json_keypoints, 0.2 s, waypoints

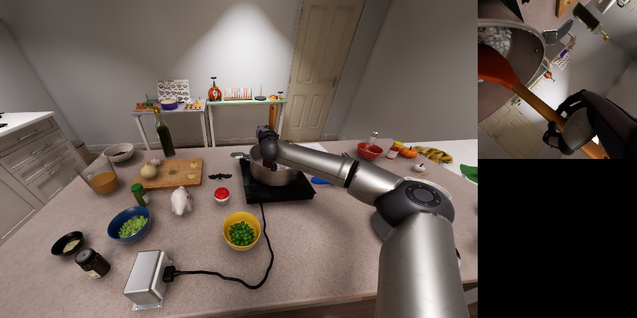R 703 -200 1180, 67 -72 -18, 73 68 0, 7, tips 15 25 91, 15 52 91, 5 38 53, -8 37 47. Base. Head -6 35. Camera 139 -11 1465, 81 -8 -58, -10 -99 0
{"arm": {"points": [622.9, -114.1, 1201.1, 693.4, -209.7, 1179.8, 713.4, -191.1, 1179.7], "thumb": [14.8, 24.9, 90.6], "index": [14.9, 51.7, 91.3], "middle": [5.1, 37.8, 52.8], "ring": [-8.3, 36.6, 47.1]}, "base": [0.0, 0.0, 0.000], "head": [-0.100, 0.617]}

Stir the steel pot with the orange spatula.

{"arm": {"points": [652.3, -105.3, 1201.4, 725.6, -198.3, 1179.5, 740.2, -184.6, 1179.4], "thumb": [18.0, 48.1, 76.5], "index": [20.0, 28.8, 75.0], "middle": [5.1, 37.9, 52.8], "ring": [-8.3, 36.7, 47.1]}, "base": [-0.2, 0.0, 0.000]}
